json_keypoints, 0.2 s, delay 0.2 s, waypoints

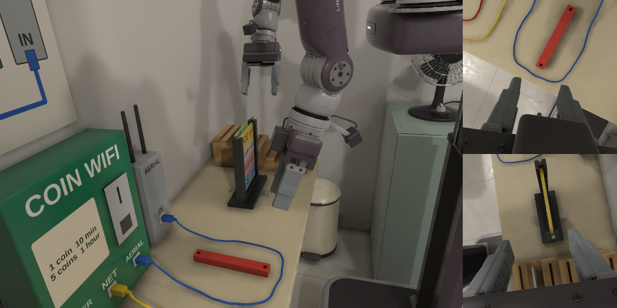R 412 57 270, 0 48 -88, 100 -1 0, 70. L 292 415 172, 30 18 -94, 26 -96 -10, 48. Camera 200 915 483, 31 -86 -41, -95 -30 -7
{"right": {"points": [411.6, -0.1, 375.9, 366.9, 57.7, 270.6, 456.8, 56.6, 270.3]}, "left": {"points": [256.2, 393.6, 284.7, 300.7, 382.3, 168.8, 283.3, 447.6, 175.6]}}

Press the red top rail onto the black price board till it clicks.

{"right": {"points": [411.3, 0.8, 374.8, 367.0, 58.6, 269.3, 456.8, 57.4, 269.2]}, "left": {"points": [249.6, 411.2, 250.8, 310.3, 391.3, 144.1, 300.1, 455.4, 146.2]}}
